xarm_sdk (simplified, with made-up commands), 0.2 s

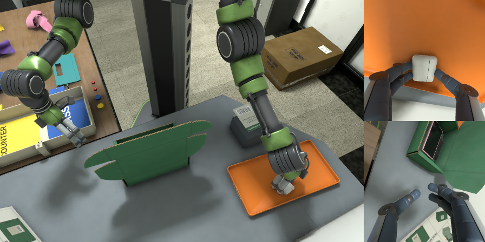R 563 -48 150, 20 63 -75, 23 71 66, 15, tips 0 -16 146, 12 16 147, -12 15 146. L 448 649 24, 12 14 -98, -78 63 0, 41, tips 0 28 145, 12 -30 146, -12 -30 147. Base. Camera 806 386 821, -52 -17 -84, -30 95 0
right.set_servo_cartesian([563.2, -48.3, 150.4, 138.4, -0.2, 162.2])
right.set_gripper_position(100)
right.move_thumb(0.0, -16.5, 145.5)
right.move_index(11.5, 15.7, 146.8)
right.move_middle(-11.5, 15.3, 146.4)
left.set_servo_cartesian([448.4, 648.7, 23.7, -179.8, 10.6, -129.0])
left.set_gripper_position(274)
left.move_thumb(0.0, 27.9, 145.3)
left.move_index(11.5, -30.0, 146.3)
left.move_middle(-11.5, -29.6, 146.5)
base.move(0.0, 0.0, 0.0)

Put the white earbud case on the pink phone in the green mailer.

right.set_servo_cartesian([563.3, -48.0, 150.5, 138.3, -0.2, 162.2])
right.set_gripper_position(104)
right.move_thumb(0.0, -16.8, 146.1)
right.move_index(11.5, 15.7, 146.9)
right.move_middle(-11.5, 15.9, 146.9)
left.set_servo_cartesian([448.6, 650.2, 59.0, -180.0, 10.8, -129.0])
left.set_gripper_position(175)
left.move_thumb(0.0, 13.6, 141.3)
left.move_index(11.5, -18.1, 143.9)
left.move_middle(-11.5, -15.7, 142.9)
base.move(0.0, 0.1, 0.0)
